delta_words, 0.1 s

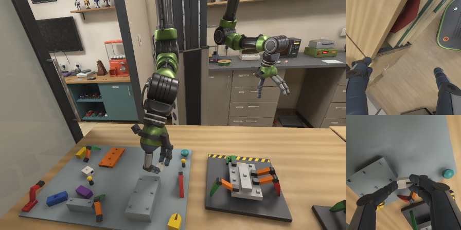R -70 384 381, 3 100 4, 52 -5 85, 20, tips 0 -18 144, 12 21 146, -12 18 146. L 473 364 803, 19 91 -38, -40 42 81, 126, tips 0 75 145, 12 -74 147, -12 -74 147. Base. Camera 1312, -4 48 87, 100 8 0

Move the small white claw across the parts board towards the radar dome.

R left 4 down 24 away 43 tipaway 1 cw 6 close 20t500531483i500471487m500473487 L near 1 B500500500
